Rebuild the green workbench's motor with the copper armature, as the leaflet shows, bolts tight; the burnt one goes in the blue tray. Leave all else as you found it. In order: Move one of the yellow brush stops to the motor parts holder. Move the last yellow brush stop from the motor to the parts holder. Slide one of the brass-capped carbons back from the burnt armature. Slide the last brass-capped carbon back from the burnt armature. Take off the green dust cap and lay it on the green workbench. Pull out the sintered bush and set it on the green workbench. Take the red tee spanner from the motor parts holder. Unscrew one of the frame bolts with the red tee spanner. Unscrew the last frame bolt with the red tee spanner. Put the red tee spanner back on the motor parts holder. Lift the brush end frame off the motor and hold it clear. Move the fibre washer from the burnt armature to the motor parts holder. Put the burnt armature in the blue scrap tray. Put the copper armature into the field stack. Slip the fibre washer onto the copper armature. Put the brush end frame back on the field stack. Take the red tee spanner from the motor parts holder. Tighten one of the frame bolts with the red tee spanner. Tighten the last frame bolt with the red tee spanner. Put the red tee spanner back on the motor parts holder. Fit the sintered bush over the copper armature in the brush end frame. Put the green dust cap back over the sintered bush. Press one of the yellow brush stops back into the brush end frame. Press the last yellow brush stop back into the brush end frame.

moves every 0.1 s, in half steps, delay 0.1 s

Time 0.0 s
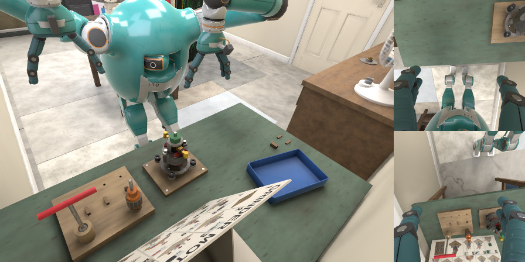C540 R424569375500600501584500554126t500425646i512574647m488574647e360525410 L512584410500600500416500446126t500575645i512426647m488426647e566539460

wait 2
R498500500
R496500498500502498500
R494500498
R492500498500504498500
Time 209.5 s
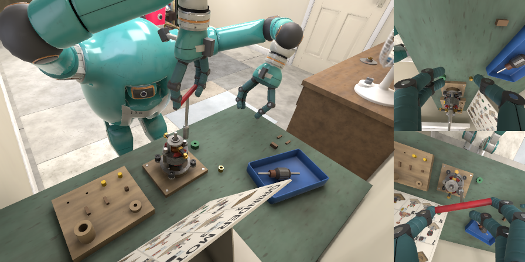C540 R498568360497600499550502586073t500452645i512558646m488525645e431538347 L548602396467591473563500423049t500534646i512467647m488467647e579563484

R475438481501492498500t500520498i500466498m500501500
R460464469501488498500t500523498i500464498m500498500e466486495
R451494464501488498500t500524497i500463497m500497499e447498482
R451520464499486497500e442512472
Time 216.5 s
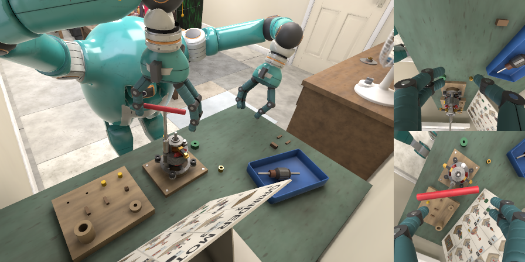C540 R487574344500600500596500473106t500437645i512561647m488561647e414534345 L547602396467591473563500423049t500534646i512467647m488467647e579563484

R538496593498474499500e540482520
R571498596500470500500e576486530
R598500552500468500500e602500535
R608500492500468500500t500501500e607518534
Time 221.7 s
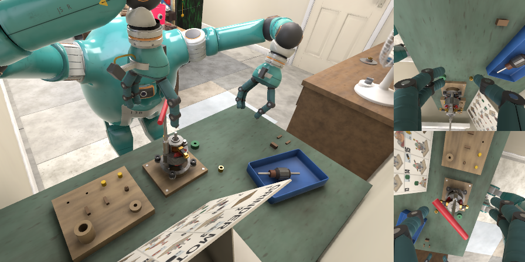C540 R479576350501600500418500557106t500438645i512561647m488561647e409543339 L547602396467591473563500423049t500534646i512467647m488467647e579563484

hold
R503500499t500509500i500492500m500492500
R506500500t500512500i500488500m500489500
R508500501500502500500t500511500i500488500m500489500
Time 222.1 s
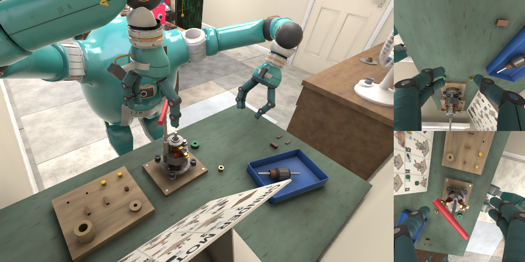C540 R479576350501600500418500557099t500442645i512558647m488557647e409543339 L548602396467591473563500423049t500534646i512467647m488467647e579563484

R509500503500504500500t500507500i500488500m500489500
R509500503t500504500i500488500m500489500
R510500501500502500500t500504500i500495500m500490500
R510500501500504500500t500506500i500495500m500495500
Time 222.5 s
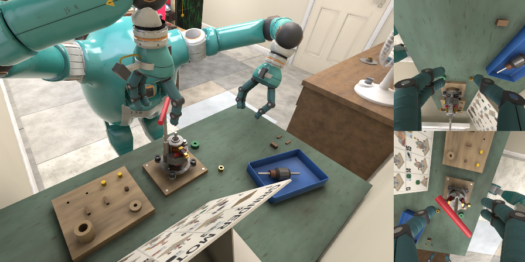C540 R482576350501600500419500559075t500451645i512543647m488544647e411543339 L548602396467591473563500423049t500534646i512467647m488467647e579563484

R508500503t500508500i500497500m500497500
R506500502500502500500t500500501i500496500m500497500
R506500500t500510500i500488499m500489499
Rt500502500i500499500m500499500
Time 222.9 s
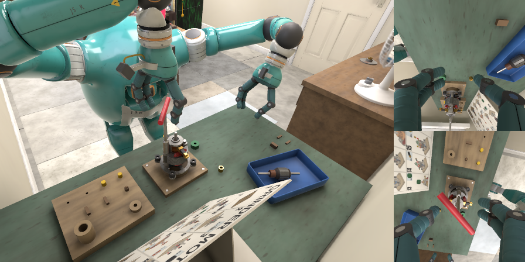C540 R483576350501600500420500560066t500456646i512539647m488539647e413543340 L548602396467591473563500423049t500534646i512467647m488467647e579563484

R502500501t500513498i500492499m500492499
Rt500499499i500505500m500505500
Rt500498500m500504500
hold
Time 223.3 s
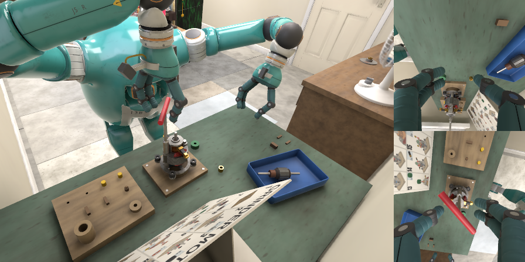C540 R484576351501600500420500560054t500463645i512535646m488535646e413543340 L548602396467591473563500423049t500534646i512467647m488467647e579563484

hold
R497500501500544500500
R497500503502586501500e489484507
R496500505502600501500
